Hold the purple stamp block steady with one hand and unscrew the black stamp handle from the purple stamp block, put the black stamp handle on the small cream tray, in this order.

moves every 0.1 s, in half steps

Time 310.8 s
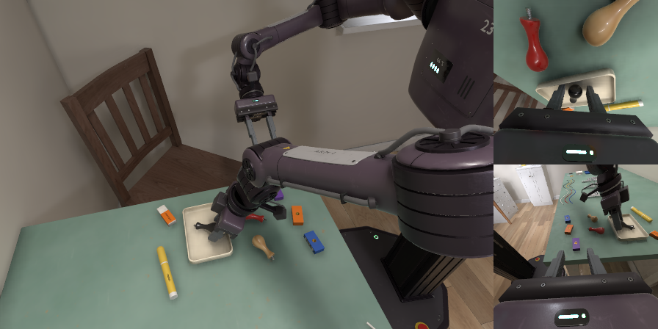C545 R510636404524545414404500473043e561580492 L479656351454588509482500402041e547551293

L508450497
L517428496
L523414494e514454477
L527414493e516450480
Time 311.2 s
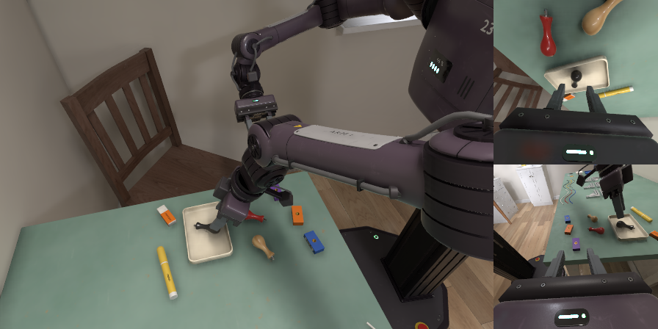C545 R510636404524545414404500473043e561580492 L482641350453588509482500402041e550543288

L525422495e516456484
L519444496
L512464497
L508482497
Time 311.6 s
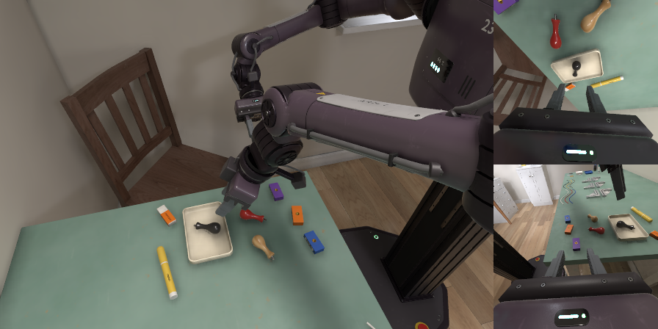C545 R511636404524545414404500473043e561580492 L486629349454588509482500402041e553536285

hold
hold
hold
hold
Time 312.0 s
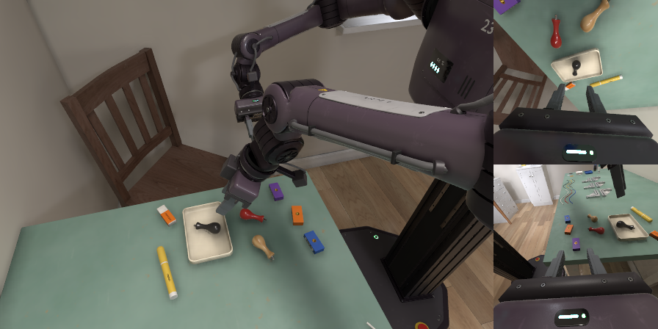C545 R510636404524545414404500473043e561580492 L486628349454588509482500402041e554535285

hold
hold
hold
hold
